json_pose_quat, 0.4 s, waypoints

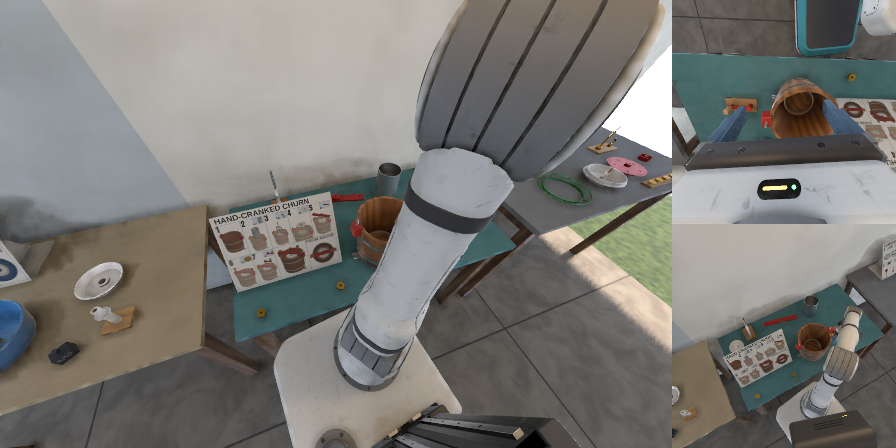R 254 -346 1119, 0 0 -100, 0 100 0, 110. Base. Camera -8 117 1564, 57 -27 -77, -43 -90 0
{"arm": {"position": [0.254, -0.346, 1.119], "rotation": [0.000, 0.000, -1.000, 0.000], "gripper": 0.110}, "base": [0.000, 0.000, 0.000]}

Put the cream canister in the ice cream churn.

{"arm": {"position": [0.282, -0.356, 1.105], "rotation": [0.000, -0.040, -0.999, 0.000]}}
